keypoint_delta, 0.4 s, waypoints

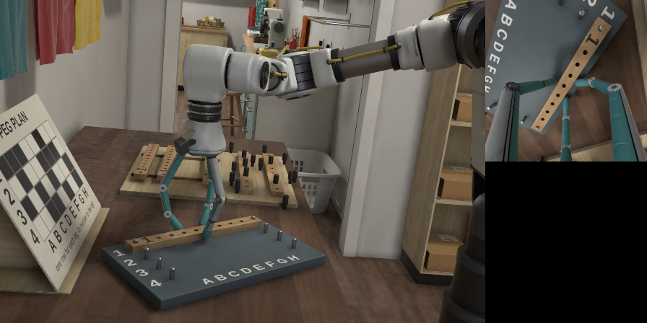R -48 416 1010, 0 100 0, -62 0 78, 45, tips 0 -31 200, 24 15 199, -24 14 199. Base. Camera 453, 2 27 96, 100 -9 0

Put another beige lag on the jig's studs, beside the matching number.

R500487501502499496497499503t500501500i503501500m497501500 B500500500
